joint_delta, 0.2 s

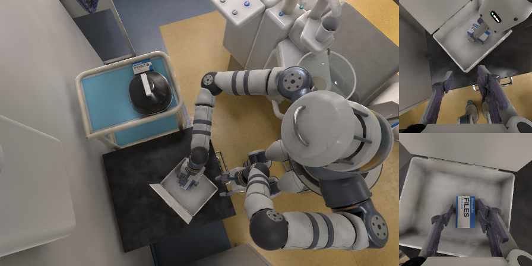R joints 79 35 96 101 49 62 32, 462 -70 628, 33 26 -91, 62 -78 0, 53. L joints 136 -14 46 125 59 58 135, 326 -4 690, 47 0 -88, -22 -97 -12, 52. Torso joints 387. Camera 431 11 1735, -8 -24 -97, -95 31 0

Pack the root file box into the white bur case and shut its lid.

R500500500500500500500503
